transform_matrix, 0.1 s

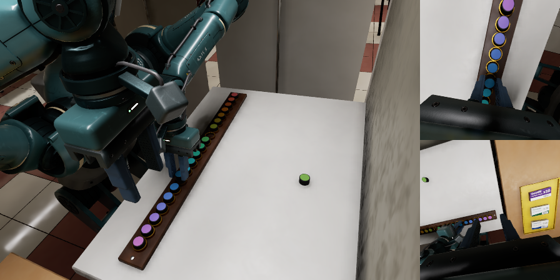R 400 -311 280, 0 0 -100, 0 -100 0, 44. L 289 -107 46, 0 -14 -99, -100 0 0, 22. Base. Camera 607 -492 532, -38 67 -63, 91 40 -12
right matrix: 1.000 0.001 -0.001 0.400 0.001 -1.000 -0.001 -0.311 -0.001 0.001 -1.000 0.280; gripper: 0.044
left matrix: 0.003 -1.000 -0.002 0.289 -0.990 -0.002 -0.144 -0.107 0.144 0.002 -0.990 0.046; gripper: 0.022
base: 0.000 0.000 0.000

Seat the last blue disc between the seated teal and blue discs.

right matrix: 1.000 0.001 -0.001 0.399 0.001 -1.000 -0.001 -0.311 -0.001 0.001 -1.000 0.280
left matrix: 0.003 -1.000 -0.002 0.289 -0.990 -0.002 -0.145 -0.107 0.145 0.002 -0.990 0.038; gripper: 0.015
